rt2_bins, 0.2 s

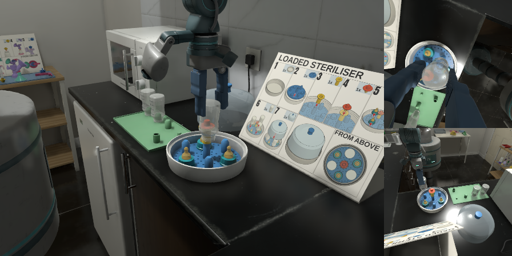R 499 -159 191, 0 1 -100, -98 17 1, 48. Camera -10 -641 458, 64 65 -41, 71 -70 -1

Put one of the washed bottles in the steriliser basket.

0 128 127 107 128 128 128 144
